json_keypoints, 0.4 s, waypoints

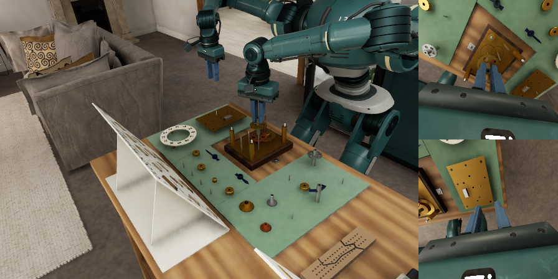R 389 -284 169, -1 0 -100, 0 -100 0, 28. L 440 25 140, 0 0 -100, 34 -94 0, 11. Base. Camera 976 634 621, -42 -72 -56, -82 56 -10
{"right": {"points": [390.2, -285.0, 289.3, 389.4, -260.6, 169.4, 389.4, -308.4, 169.2]}, "left": {"points": [439.3, 25.4, 259.6, 445.2, 11.1, 139.6, 434.6, 39.7, 139.5]}, "base": [0.0, 0.0, 0.000]}

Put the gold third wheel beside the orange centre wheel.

{"left": {"points": [439.2, 25.4, 213.9, 443.2, 16.0, 93.9, 436.3, 34.9, 93.9]}, "base": [-0.2, 0.2, 0.000]}
